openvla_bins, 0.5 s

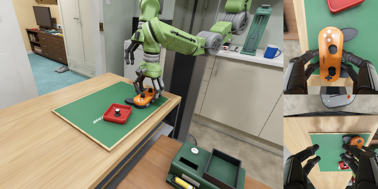R -23 -146 731, -22 94 24, 82 31 -48, 60, tips 18 -38 146, 18 38 146, -18 38 146, -18 -38 147. L 25 3 658, -7 88 46, -82 -31 48, 49, tips 18 32 145, 18 -34 146, -18 -34 145, -18 31 145. Base. Camera 346, 6 -88 -47

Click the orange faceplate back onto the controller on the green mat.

127 129 128 128 128 128 122 128 128 128 128 128 128 128 128 128 128 128 128 128 120 123 128 128 128 69 128 128 128 128 128 128 128 128 128 128 128 128 128 128 128
